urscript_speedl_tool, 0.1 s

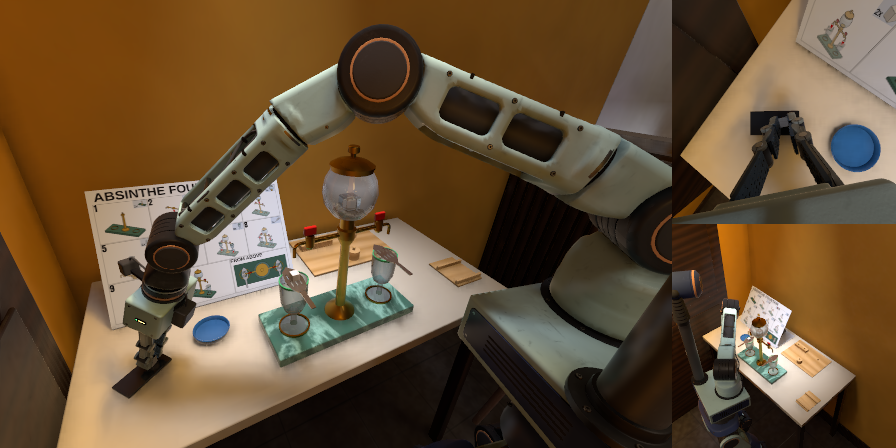R -317 499 396, -36 93 7, 17 -1 98, 15. Base. Camera 535, 3 46 89, 100 -6 0

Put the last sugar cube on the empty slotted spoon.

speedl(in_tool([0.014, 0.034, -0.068, 0.03, 0.02, -0.07]), a=5)
rq_move(237)
set_base([0.000, 0.000, 0.00])
